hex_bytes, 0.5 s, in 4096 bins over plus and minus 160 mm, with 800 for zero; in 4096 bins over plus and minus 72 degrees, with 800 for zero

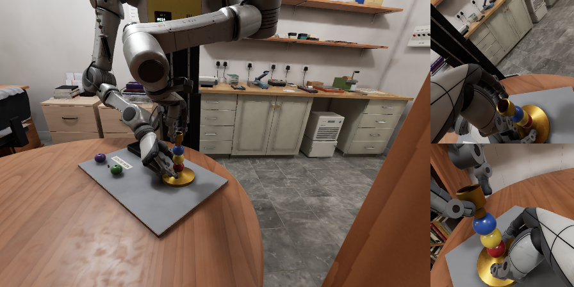R -103 349 527, 75 66 -4, -8 3 -100, 27, tips 14 21 134, 17 80 136, 7 47 79, -11 44 70. L -98 230 527, 1 100 0, -19 0 -98, 32, tips 15 -26 134, 26 -75 135, 7 -74 135, -11 -46 61. Base. Camera 392, 3 43 90, 100 -6 0

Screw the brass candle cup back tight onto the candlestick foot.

8047FF805800800800C048008008008008008008008008008008008008148037F97F77FD1C6A5380080080080080080080080080080181685C800800800
